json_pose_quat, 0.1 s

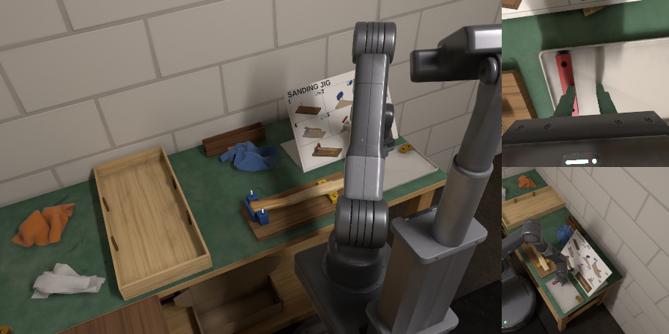R 430 -309 28, 0 0 -100, 3 -100 0, 35. Base. Camera -489 429 1050, 72 -22 -66, -36 -93 -7
{"arm": {"position": [0.430, -0.309, 0.028], "rotation": [0.001, -1.000, -0.016, -0.001], "gripper": 0.035}, "base": [0.000, 0.000, 0.000]}

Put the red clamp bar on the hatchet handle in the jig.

{"arm": {"position": [0.434, -0.302, 0.034], "rotation": [-0.001, -1.000, -0.016, -0.002]}}
